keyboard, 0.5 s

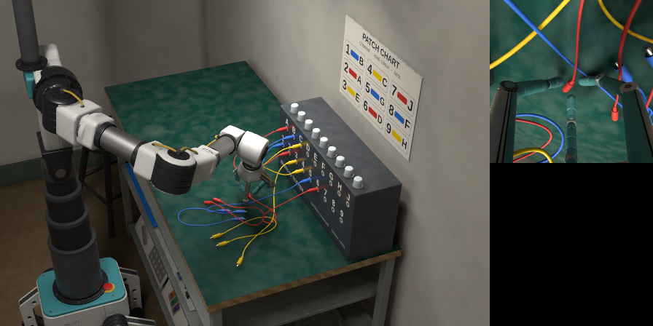R 9 1470 1836, -5 91 41, -95 7 -29, 28, tips 0 -20 199, 18 10 200, -17 10 199. Base. Camera 1489, 0 59 81, 100 0 0

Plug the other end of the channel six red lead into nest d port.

> a1 f3 z3 index 4 2 1
